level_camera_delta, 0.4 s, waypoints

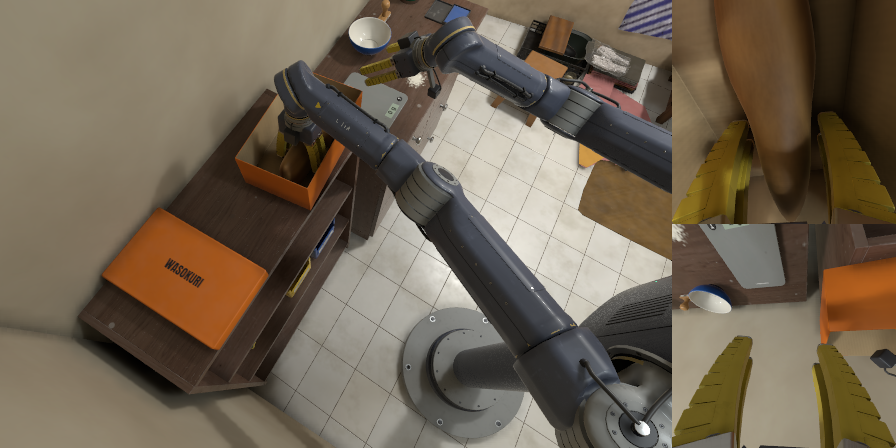R 111 708 718, -53 69 49, -69 -3 -72, 78. L -86 842 532, -5 99 -9, 88 0 -47, 83. Camera 1812, 1 93 38, 100 -1 0

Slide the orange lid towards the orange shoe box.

R500500500500499500499 L500492500501502500494
